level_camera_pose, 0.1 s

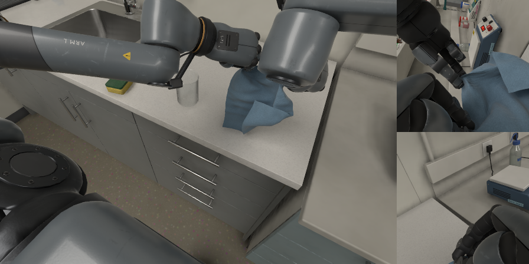R 190 279 382, -15 71 69, 99 15 7, 0, tips 17 46 120, 24 55 123, 6 54 123, -14 43 57. L 109 282 423, 36 69 62, -93 21 31, 0, tips 16 -40 124, 24 -52 125, 6 -45 123, -14 -43 56. Camera 489, 0 79 62, 100 0 0
R548570345485571569599515507000t500500500i500500500m500500500r500500500 L527571356536569562407521531000t500500500i500500500m500500500r500500500

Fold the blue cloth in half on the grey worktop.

R548570346486570570599513507000t503517492i499490496m500490495 L528570356538567564408522532000t505471487i499517493m500510494
